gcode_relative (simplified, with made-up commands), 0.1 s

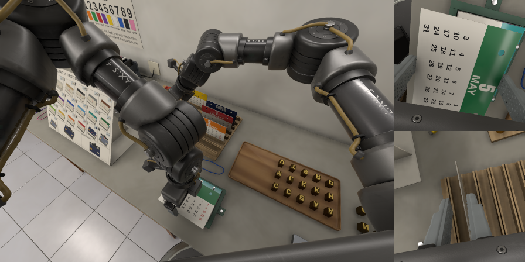R 650 38 161, 36 45 -82, 78 -63 -1, 20. L 298 6 101, 1 -1 -100, 81 -59 1, 104. Base. Head -6 50. Camera 127 -8 584, 64 -7 -76, -11 -99 0

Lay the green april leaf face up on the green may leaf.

T1 G91 G1 X0.0 Y0.1 Z-2.5 A0.1 B-0.5 C-0.4 S20.0
T2 G91 G1 X-0.8 Y0.1 Z-3.0 A0.3 B0.0 C0.0 S98.1
